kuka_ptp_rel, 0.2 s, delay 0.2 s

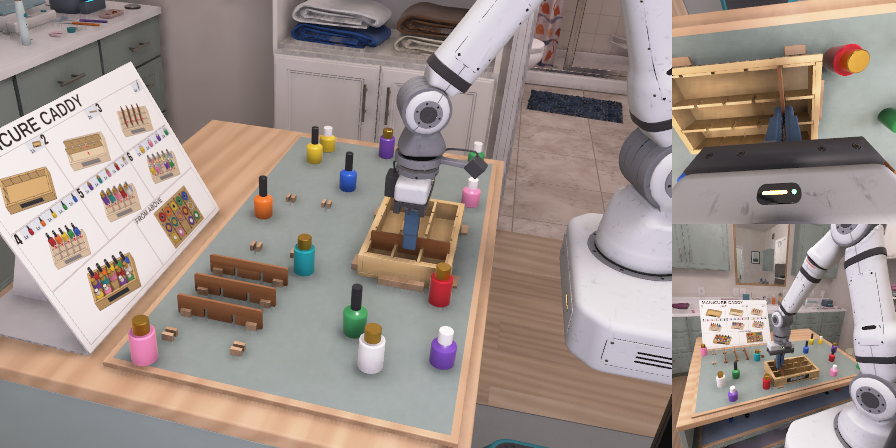R joints -18 17 130 0 34 19, 427 119 61, -1 0 -100, 1 100 0, 3. Torso joints 522. Base. Camera 336 1026 601, 20 -84 -50, -97 -25 4

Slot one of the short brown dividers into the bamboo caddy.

PTP_REL {A1 0.05, A2 0.52, A3 0.16, A4 0.02, A5 -0.69, A6 -0.07}
GRIP(0.2)
